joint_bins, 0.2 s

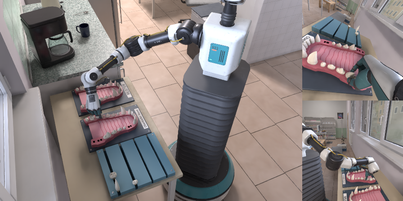R joints -2 64 70 105 -63 -59, 360 -549 25, -5 15 -99, 85 52 4, 7, tips 15 32 125, 15 61 126, 7 45 63, -10 43 56, -22 42 51. Torso joints 400. Base. Camera 1180 159 1145, -65 -31 -69, -42 91 0

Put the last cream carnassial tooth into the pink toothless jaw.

128 129 128 129 128 128 26 128 123 128 127 133 129 128 128 128 128 128 128 128 128 128 128 128 128 128
